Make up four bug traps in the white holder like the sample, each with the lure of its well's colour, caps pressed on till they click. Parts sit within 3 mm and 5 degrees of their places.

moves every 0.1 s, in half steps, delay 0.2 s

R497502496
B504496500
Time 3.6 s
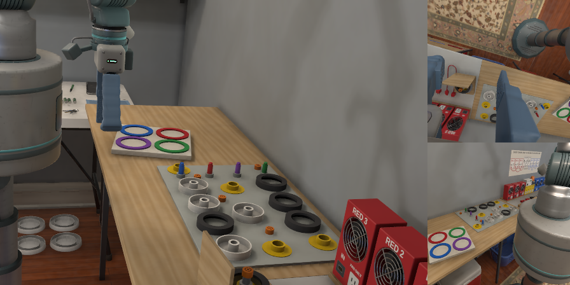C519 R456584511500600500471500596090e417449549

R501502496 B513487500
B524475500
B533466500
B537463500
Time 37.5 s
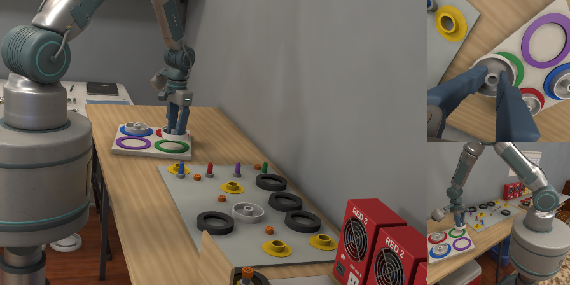C519 R480650689500600499435501576023e449506643

hold
R499506496
hold
hold
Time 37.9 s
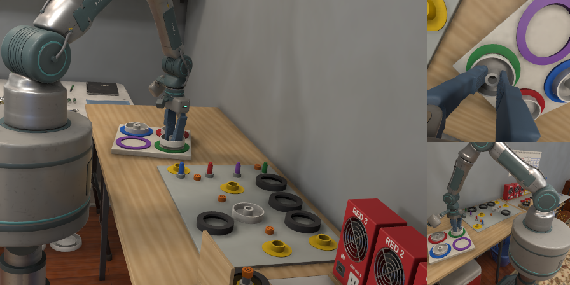C519 R479655692500600500435500576023e450509645

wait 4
R499500496
hold
hold
R499506496
R499510496
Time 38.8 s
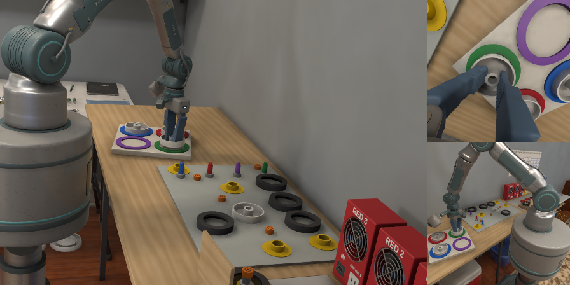C519 R479655692500600500435500576023e450509645

R499512496
R500510498
R500510498
R500510498
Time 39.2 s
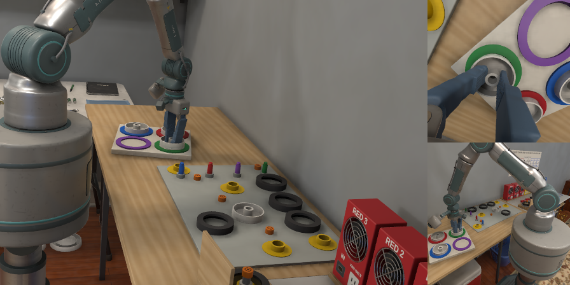C519 R479657692500600500435500576023e451511646

R499508496
hold
hold
R496502499500502500510
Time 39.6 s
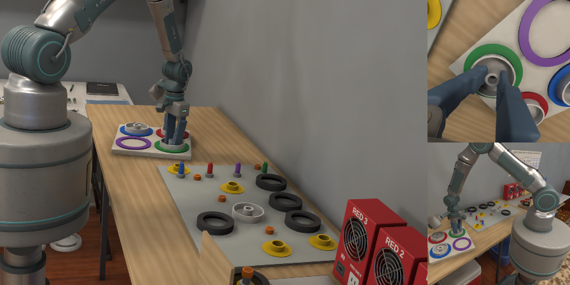C519 R480658693500600500435500576023e451512646

R494502501500500500508
R494502501
hold
hold
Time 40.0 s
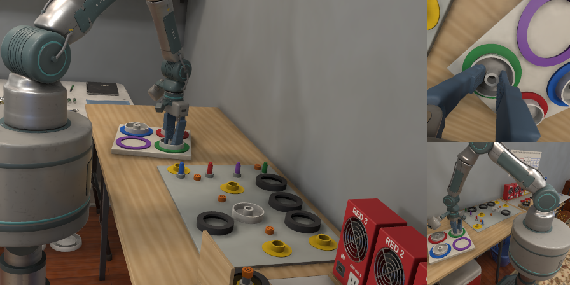C519 R479659693500600500435500576031e451512647

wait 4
R499478496
R499454496
R501440496
R504444489
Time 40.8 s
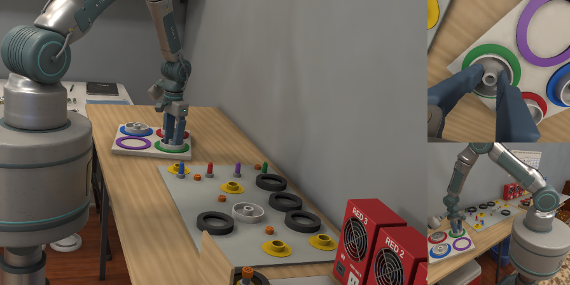C519 R479656693500600500435500576031e449509645

R519454463
R535464432
R548478406
R555490399
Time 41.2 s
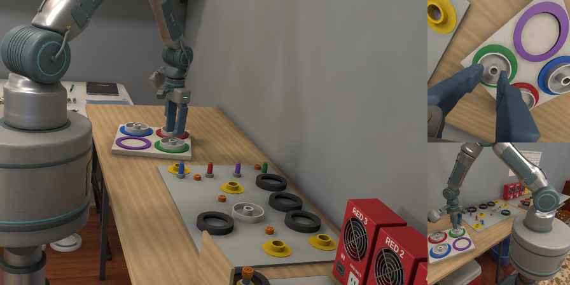C519 R481645689500600500435500576031e449501638

R558498396
R558502394
R556500395
R556500395
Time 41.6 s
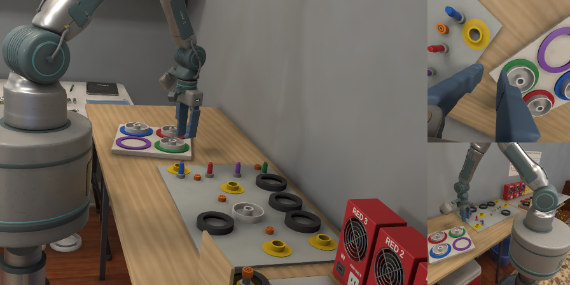C519 R494643667499600501435499576031e456498626

R556502395
R558504392
R558502394
R556502395
